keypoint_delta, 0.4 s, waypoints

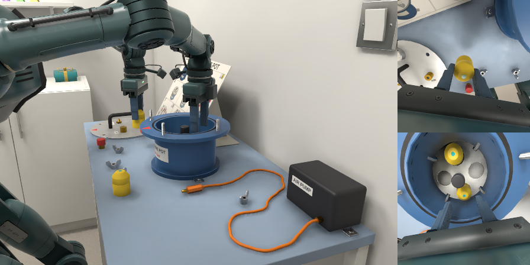R 3 274 873, 0 100 0, 41 -1 91, 51. L -199 293 1050, 0 100 1, -15 1 -99, 39. Base. Camera 402, 0 32 95, 100 0 0

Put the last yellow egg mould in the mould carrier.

R452439461496499493504500505 L546428471519501503482501493 B500500500
